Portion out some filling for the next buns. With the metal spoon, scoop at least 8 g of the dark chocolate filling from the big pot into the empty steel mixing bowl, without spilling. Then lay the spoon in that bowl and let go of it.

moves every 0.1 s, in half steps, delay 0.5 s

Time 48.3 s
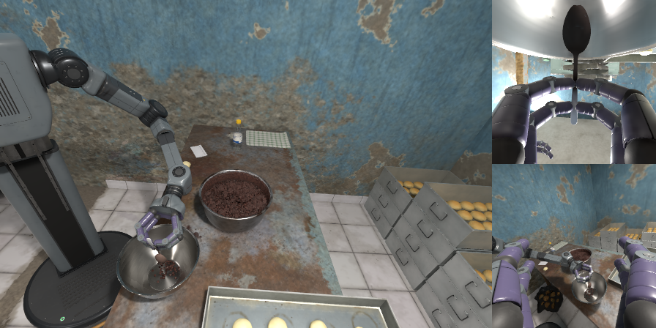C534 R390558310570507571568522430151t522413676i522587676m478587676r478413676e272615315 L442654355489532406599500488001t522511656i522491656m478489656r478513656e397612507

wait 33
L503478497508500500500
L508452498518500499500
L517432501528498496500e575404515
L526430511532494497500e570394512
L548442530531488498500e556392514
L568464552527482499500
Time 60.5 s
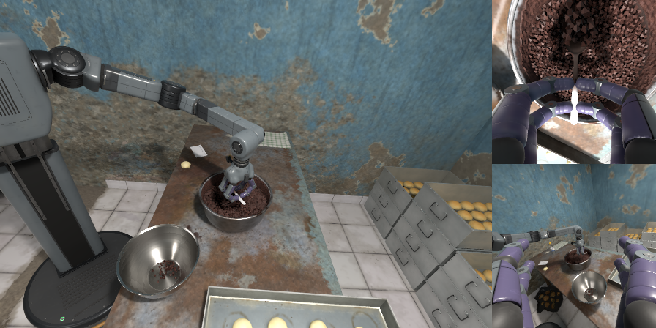C534 R390558310570507571568522430151t522413676i522587676m478587676r478413676e272615315 L501661424495600507585500553001t522511656i522491656m478490656r478513656e427583490

L443498414500520500500
L442498412499520502500
L441498415499520502500
L441498415500518500500
L441498415500518500500
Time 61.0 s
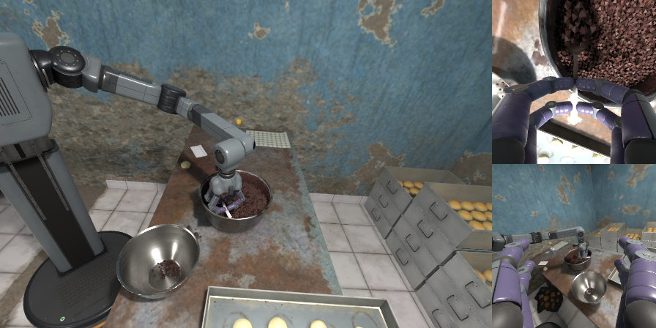C534 R390558310570507571568522430151t522413676i522587676m478587676r478413676e272615315 L488660404498600507592499540001t522511656i522491656m478490656r478513656e428586484

L441498415498520501500
L439498415498520501500
L439498415500520500500
L439496415500520500500
L440498417498520499500
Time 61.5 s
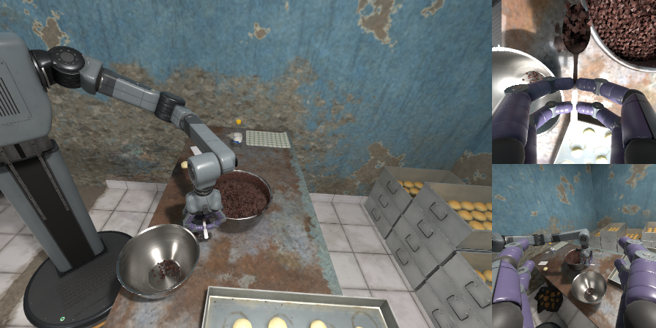C534 R390558310570507571568522430151t522413676i522587676m478587676r478413676e272615315 L474660383498600507597500524001t522511656i522491656m478490656r478513656e429590474

L440496417496520499500
L441492421490520501500e487516454
L445488428482518501500
L459486451471510502500
L476482473464506504500
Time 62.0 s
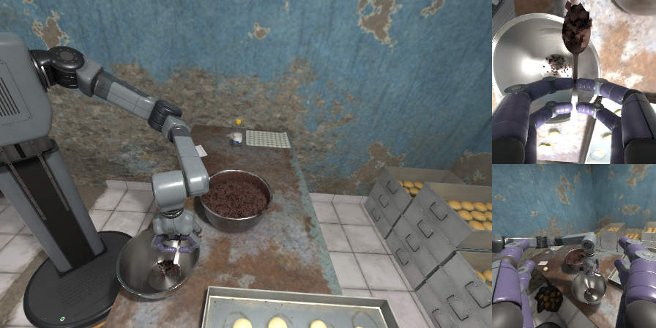C534 R390558310570507571568522430151t522413676i522587676m478587676r478413676e272615315 L457660360499600507600500506001t522511656i522491656m478490656r478513656e428593457

L488484495462502504500
L495486505462500504500
L498490509462500504500
L499494511460500505500
L500496515460500505500
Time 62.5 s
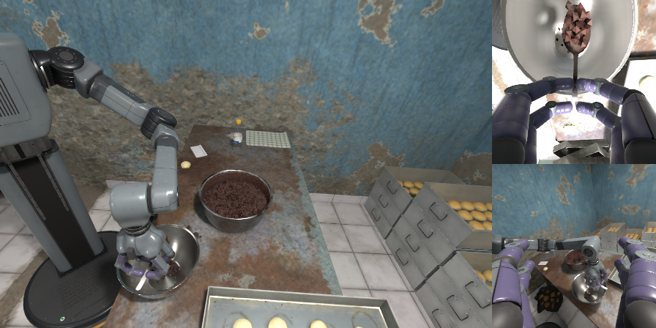C534 R390558310570507571568522430151t522413676i522587676m478587676r478413676e272615315 L442657340499600494599500489001t522511656i522491656m478490656r478513656e425597449

L502500520462500504500
L503504524462500504500
L501508527462500504500
L502508529462500504500
L504506530462500504500
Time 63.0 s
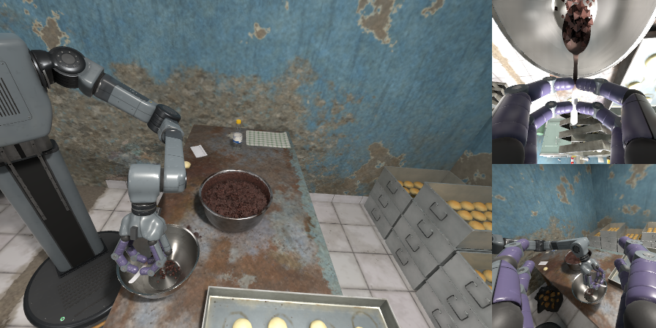C534 R390558310570507571568522430151t522413676i522587676m478587676r478413676e272615315 L440654339495591459599500488001t522511656i522491656m478490656r478513656e423601470

L502504531462500504500
L502504531462500504500
L502504531462500504500e425552537
L505504532464500504500
L504504528468498505500
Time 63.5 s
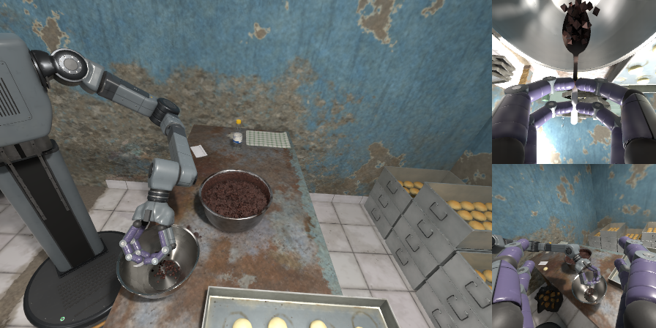C534 R390558310570507571568522430151t522413676i522587676m478587676r478413676e272615315 L440654344492571430599500488001t522511656i522491656m478490656r478513656e416603492

L502504522474498503500
L501504512484500502500
hold
hold
hold
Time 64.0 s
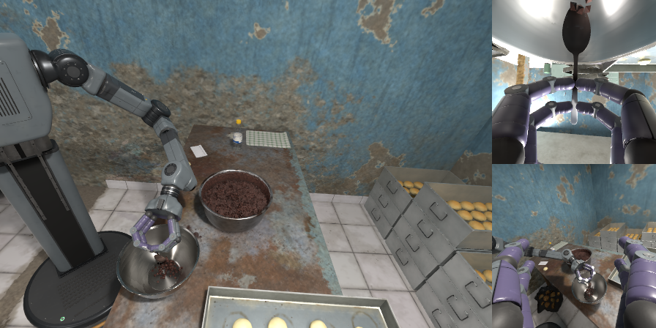C534 R390558310570507571568522430151t522413676i522587676m478587676r478413676e272615315 L442654352489543411599500487001t522511656i522491656m478489656r478513656e400612504

hold
hold
hold
hold
hold
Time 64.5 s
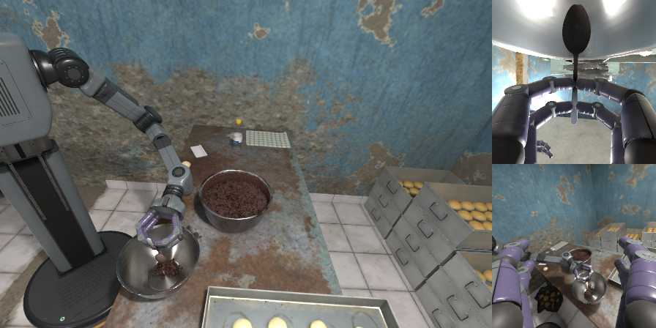C534 R390558310570507571568522430151t522413676i522587676m478587676r478413676e272615315 L442654355488532406599500488001t522511656i522491656m478489656r478513656e391619504

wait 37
L499506496508500498500
L498514492518500497500
L499522488526500497500
L498530486532500497500
L499534488536500496500
L499536490538500496500
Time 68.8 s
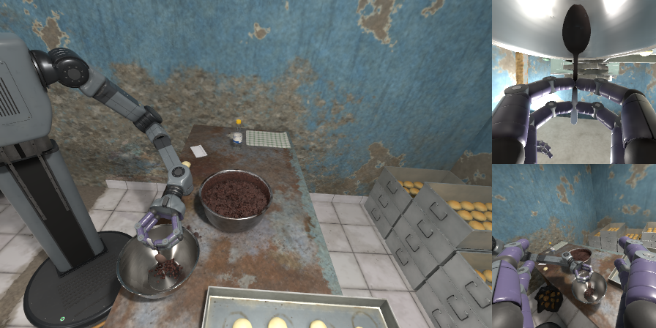C534 R390558310570507571568522430151t522413676i522587676m478587676r478413676e272615315 L442654355488532406599500488001t522511656i522491656m478489656r478513656e391619504

L499536490536500496500
L500536492536500496500
L498538492536500496500
L500536492534500497500
L498536492532500497500
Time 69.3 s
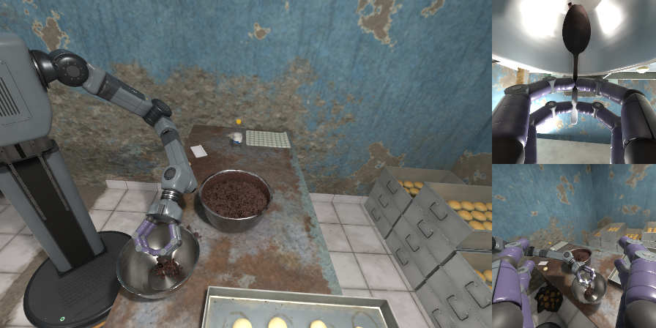C534 R390558310570507571568522430151t522413676i522587676m478587676r478413676e272615315 L441663351490557418599500488001t522511656i522491656m478489656r478513656e409606501

L500534494531500498500
L498534494529500498500
L499534496528500496500
L499534496526500497500
L499532496526500497500
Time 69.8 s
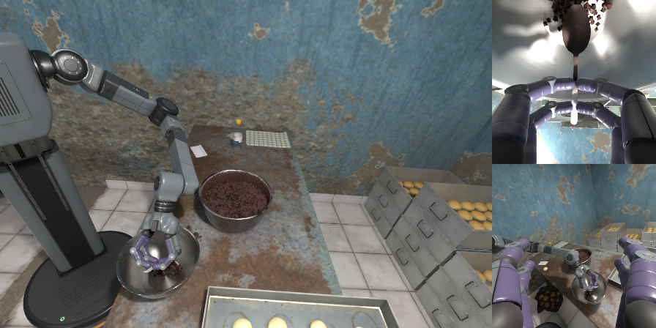C534 R390558310570507571568522430151t522413676i522587676m478587676r478413676e272615315 L441673350493578438599500488001t522511656i522491656m478489656r478513656e416603491

L498526499522502498500
L498518499516500498500
L500510500
L500502500502500499500
hold
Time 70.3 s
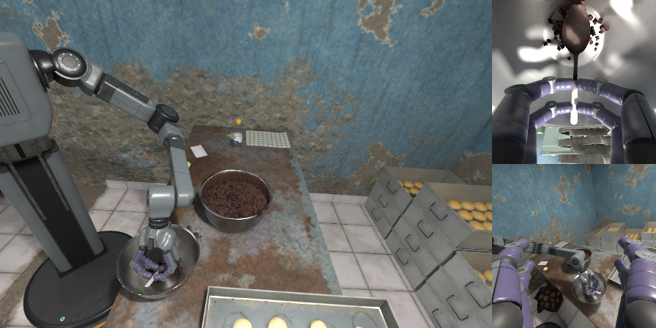C534 R390558310570507571568522430151t522413676i522587676m478587676r478413676e272615315 L441683349495592460599500489001t522511656i522491656m478489656r478513656e419605477

hold
hold
hold
Lt500498498i500504497m500505497
Lt500502499i500498498m500499498r500500498
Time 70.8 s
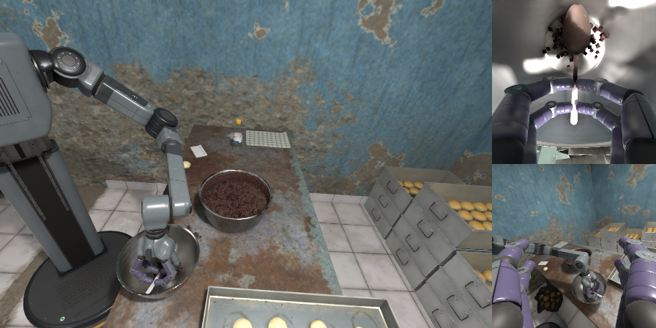C534 R390558310570507571568522430151t522413676i522587676m478587676r478413676e272615315 L441688349497596472599500488001t522511656i522491656m478489656r478513656e420606470

Lt500509501i500490499m500492499r500506499
Lt500512502i500487500m500488500r500510500
Lt500509501i500488501m500489501
Li500494501m500494501
hold
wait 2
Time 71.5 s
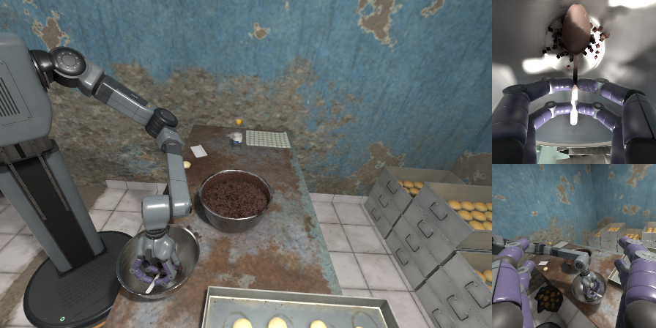C534 R390558310570507571568522430151t522413676i522587676m478587676r478413676e272615315 L441688349497596472599500488006t522514655i522489655m478488655r478514655e420606470

hold
L501492502
L500474508
L500454515
L501438518
L500428521498500501500
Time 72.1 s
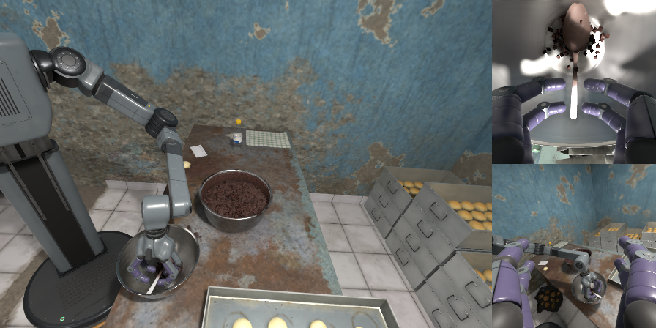C534 R390558310570507571568522430151t522413676i522587676m478587676r478413676e272615315 L441688349497596472599500488026t522523656i522478656m478478656r478523656e420606470

L495424526494500502500
L490422532488500503500t500504500i500495500m500495500r500504500
L487418535482502503500
L484418538480502503500t500505500i500494500m500494500r500505500
L481422536480500503500t500506500i500494500m500494500r500506500
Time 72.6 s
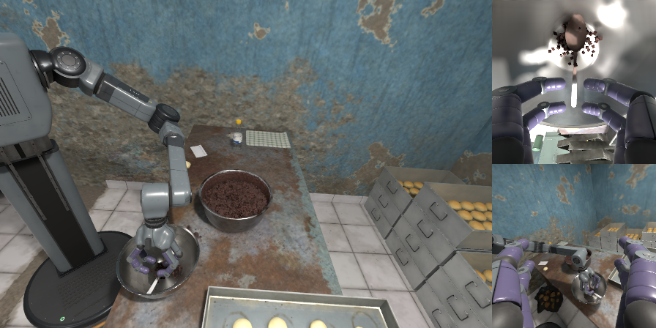C534 R390558310570507571568522430151t522413676i522587676m478587676r478413676e272615315 L442677353497596471599500489026t522523656i522478656m478478656r478523656e421603474

L482432532480500503500
L487450522484500502500t500507503i500492504m500493504r500508504
L494468514490500503500i500494504
L498486507t500503502m500496503
hold
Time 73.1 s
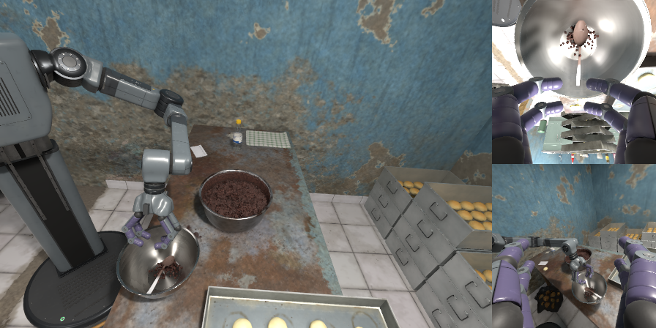C534 R390558310570507571568522430151t522413676i522587676m478587676r478413676e272615315 L438655361496591458599499488036t522528656i522472656m478472656r478527656e422593491

hold
hold
L505496526501504496500t500498498i500501499m500501499r500499499
L513494553501506489500t500496498i500506498m500506498r500494498
L521492575503506487500t500498497i500503496m500503496r500497496
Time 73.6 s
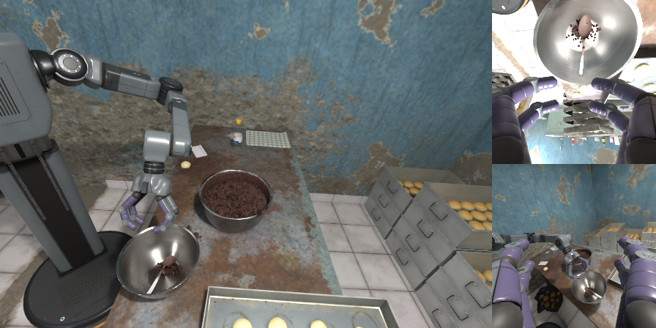C534 R390558310570507571568522430151t522413676i522587676m478587676r478413676e272615315 L436645366494586450599500489052t522536659i522464660m478465660r478536660e421583503

L522492587504506484500t500497500i500507498m500507498r500493498
L525492589506508484500t500492498i500514496m500513496r500487496
L522494587506508484500t500501500i500500499m500499499r500501499
L525494591506508484500i500495499e465374532
L527494596506508484500m500492501e456382527
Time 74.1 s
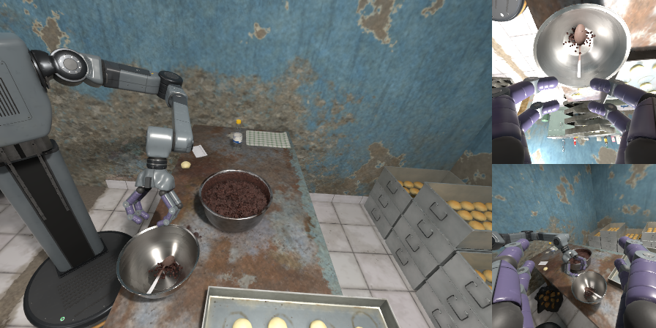C534 R390558310570507571568522430151t522413676i522587676m478587676r478413676e272615315 L438644373497587450599495486046t522532657i522467659m478467659r478533659e420577508

L528494600505510482500r500504500e450394520
L528498602507510481500m500498500e447410519
L528498602508508483500e445430519
L528500602508508483500
R499500498 L530504600510510483500
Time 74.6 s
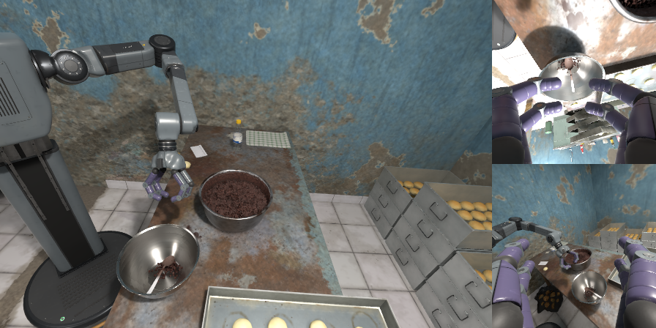C534 R390558310570507571568522430151t522413676i522587676m478587676r478413676e272615315 L446642398508589455596480478043t522532656i522470656m478470656r478530656e413545520

L530506600510510483500
L532508599510508483500
L532512599510508483500
L532520599510510483500
L533528597512510484500
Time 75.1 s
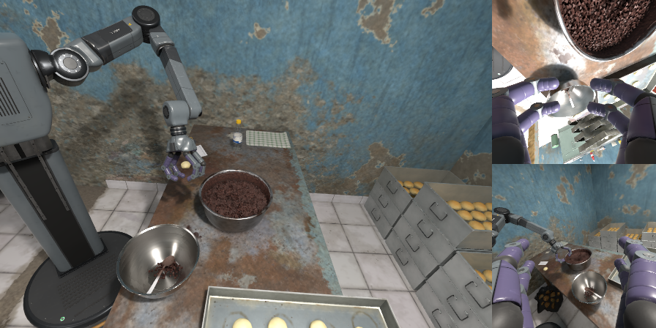C534 R390558310570507571568522430151t522413676i522587676m478587676r478413676e272615315 L454642426520589459589466469046t522533656i522468656m478467656r478533656e399522526

L535540588512508484500
L535554573512508484500
L529560552510506485500
L520556526507504488500
L510540507504504493500
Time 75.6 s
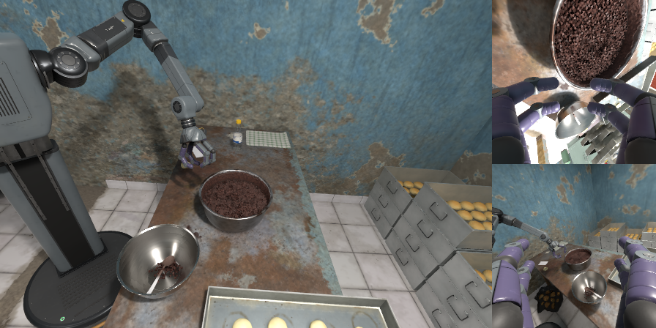C534 R390558310570507571568522430151t522413676i522587676m478587676r478413676e272615315 L464645453531588465579456458046t522533656i522468656m478467656r478533656e386519533

L502518501503502497500
R498500501
hold
L500498500
hold
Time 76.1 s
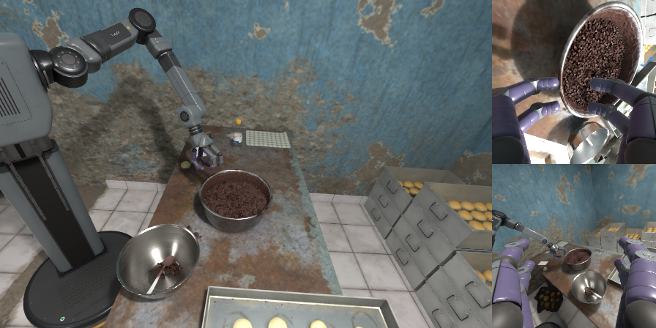C534 R391558310570507571568522430151t522413676i522587676m478587676r478413676e272615315 L472660467540586469569450449046t522533656i522468656m478467656r478533656e390526534

hold
L502498499
hold
hold
hold
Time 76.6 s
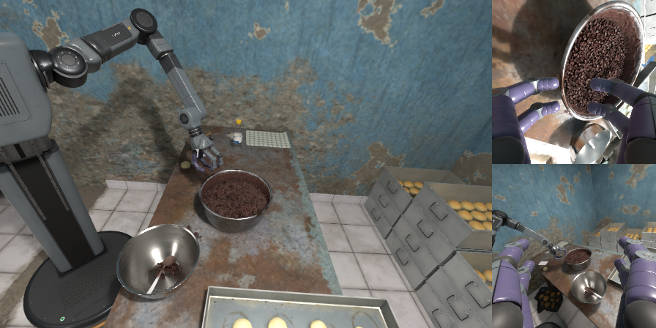C534 R390558310570507571568522430151t522413676i522587676m478587676r478413676e272615315 L472661467540587470569450448046t522533656i522468656m478467656r478533656e390525533

hold
L501522502
L500546500
L500558500
L501556502
L501550502
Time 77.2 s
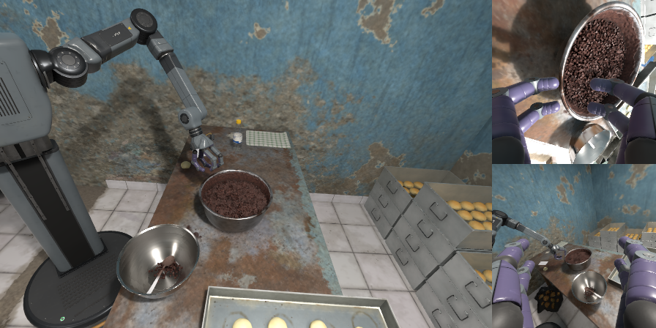C534 R390558310570507571568522430151t522413676i522587676m478587676r478413676e272615315 L472660467540587470569450448046t522533656i522468656m478467656r478533656e390525533

L498540501
L498522501
hold
hold
Lt500497499i500504500m500504500r500496500
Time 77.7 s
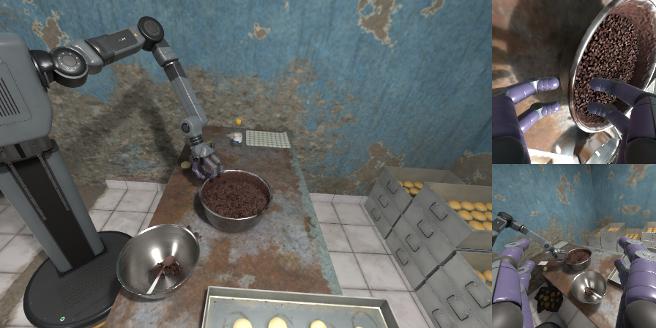C534 R391558310570507571568522430151t522413676i522587676m478587676r478413676e272615315 L472673467540587470569450448046t522533656i522468655m478467656r478533656e397531531

Lt500496499m500505500r500495500
Lt500495500i500505500m500505500r500495500
Lt500496500i500504500m500505500r500495500
Li500504500m500505500r500495500
Lt500498500i500504500m500505500r500495500
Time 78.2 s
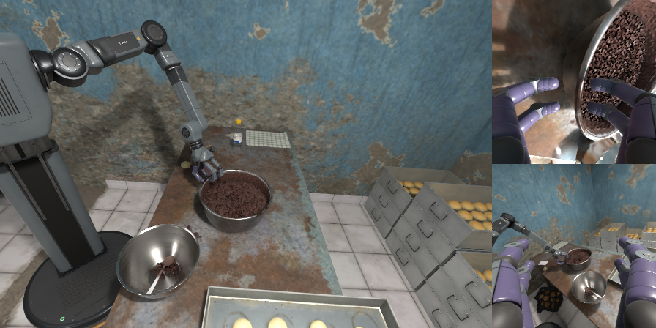C534 R390558310570507571568522430151t522413676i522587676m478587676r478413676e272615315 L472677467540587470569450448046t522533656i522468655m478467656r478533656e400534530

Lt500497500i500504500m500505500r500495500
Lt500497500i500504500m500505500r500495500
Lt500496500i500504500m500505500r500495500
Lt500496500i500504500m500505500r500495500
Lt500496500i500504501m500505500r500501500
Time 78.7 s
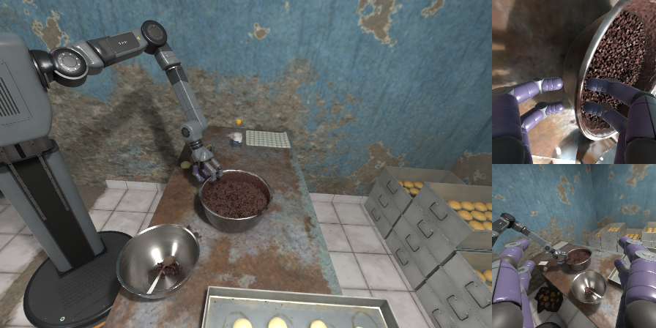C534 R390558310570507571568522430151t522413676i522587676m478587676r478413676e272615315 L472677467540587470569450448033t522527656i522475655m478476656r478524656e400534530

Lt500496500i500504501m500505500r500501500
Lt500496500i500505500m500505500
Lt500501500i500505500m500505500
Li500505500m500505500
Li500505500m500505500
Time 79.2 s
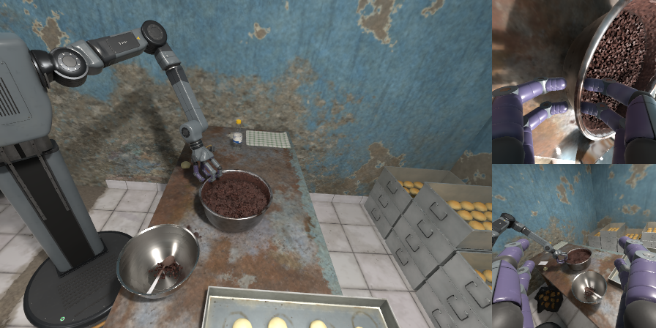C534 R390558310570507571568522430151t522413676i522587676m478587676r478413676e272615315 L472677467540587470569450448022t522522656i522480655m478482656r478519656e400534530

Li500505500m500505500
Li500505500m500504500
Li500505500
Lt500494498i500504497m500504497r500494497
Lt500487493i500513490m500513490r500484491
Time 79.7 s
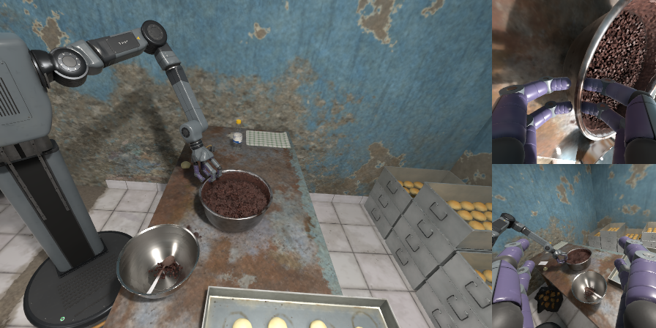C534 R390558310570507571568522430151t522413676i522587676m478587676r478413676e272615315 L472677467540587470569450448015t522521656i522487656m478490656r478521656e400534530

Lt500482490i500520484m500521484r500475485
L500500500t500483490i500519486m500522483r500476485
L510498493t500484490i500518487
L526498482e518510489
L545498469m500523483e520522490
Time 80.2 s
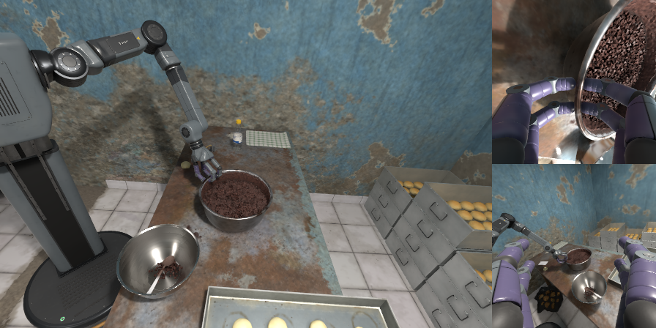C534 R390558310570507571568522430151t522413676i522587676m478587676r478413676e272615315 L472677467540587470569450448003t522518655i522496653m478495654r478518655e400534530

L564498455m500523484e524530489
L580498443e529540486
L580500438e529544486
L567498444e525544487
L559498452
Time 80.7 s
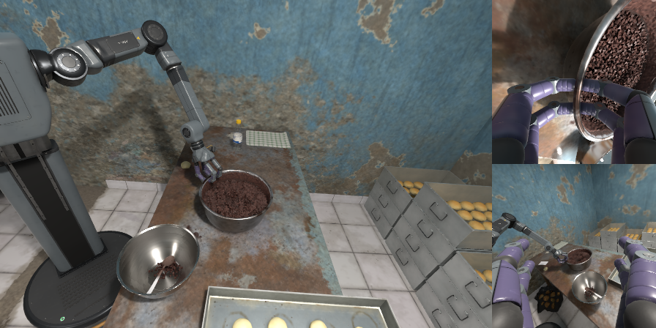C534 R389557310570507571569522430151t522413676i522587676m478587676r478413676e272615315 L473677467539588471570452447001t521516655i522495652m478494653r478515654e402534529

L564498453
L571498451
L575500448
L568498448
L561498452
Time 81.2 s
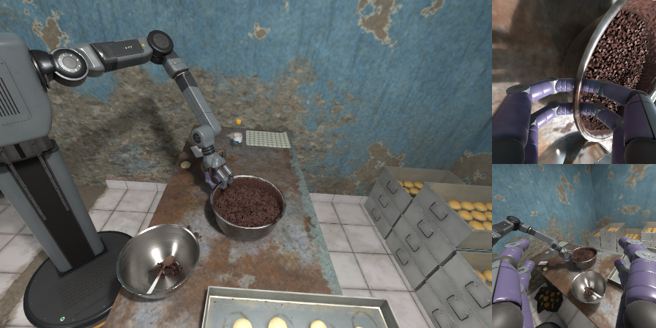C534 R390558310570507571568522430151t522413676i522587676m478587676r478413676e272615315 L488677456538588471570452447001t521515654i522495651m478493653r478515654e408543526

L565498449
L567498450
L560498454
L555498458
L549498461t501489493i500515491m500519489r500484490
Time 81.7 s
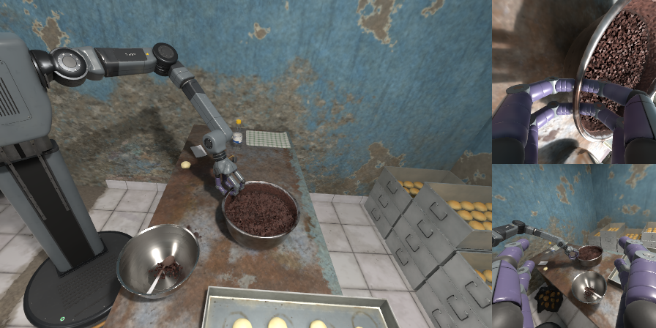C534 R390558310570507571568522430151t522413676i522587676m478587676r478413676e272615315 L501677446538588471570452447001t521515654i522495651m478493653r478515654e413554521

L534498472t500496498i500506497m500507497r500494497
Lt500501500i500499500m500500501r500499500
Lt500502500i500498500m500498500r500501500
L507500494t500504500i500498500m500497500r500503500
Lt500504500i500497500m500497500r500504500
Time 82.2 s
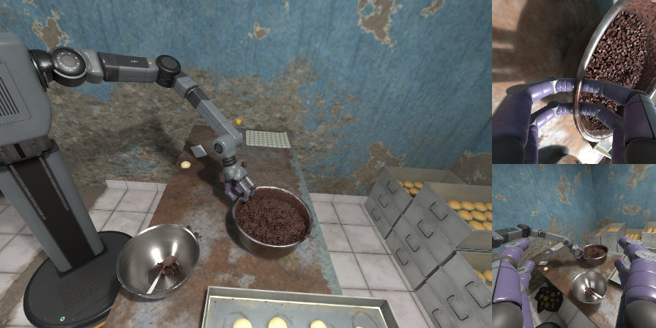C534 R390557310570507571568522430151t522413676i522587676m478587676r478413676e272615315 L513677437539587471570451448001t521515654i522495651m478493653r478515654e418564515

Lt500512502i500482502m500482501r500512500
R501500498 Lt500515501i500472503m500473501r500516502
R500500500 L498500501t500511501i500477503m500478501r500512501
Lt500505501i500489502m500490501
R498500501 L499496498m500499501r500502500
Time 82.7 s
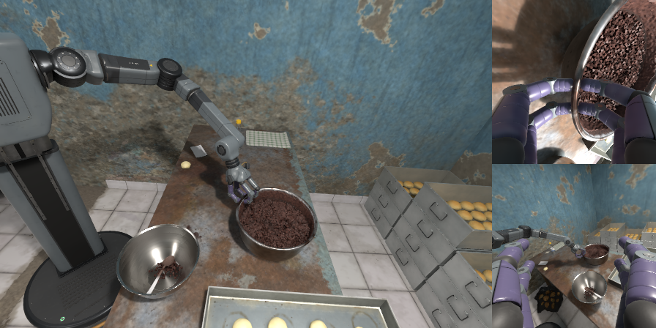C534 R390558310570507571568522430151t522413676i522587676m478587676r478413676e272615315 L516677435540587470570450448007t522518655i522492651m478490653r478517654e419567513

L501478498i500501501
L499458498t501499499
L495436504
R498498501 L488422508
L472418520
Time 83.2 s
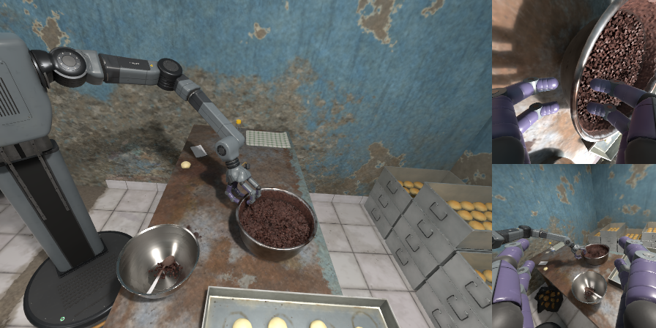C534 R390558310570507571568522430151t522413676i522587676m478587676r478413676e272615315 L516677435540587470569450448047t522533657i522466655m478466655r478532656e419567513

L457426531
L450436537
L448444537
L457458531
L470472521
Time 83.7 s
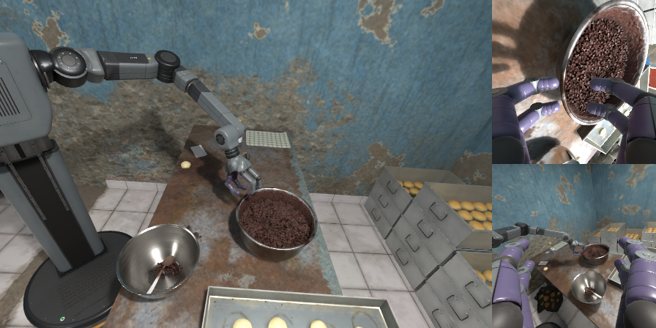C534 R390558310570507571568522430151t522413676i522587676m478587676r478413676e272615315 L515662436541586470569450448046t523532656i522467656m478467656r478532656e417559517

L486488510e484488511
L497498503
hold
hold
hold
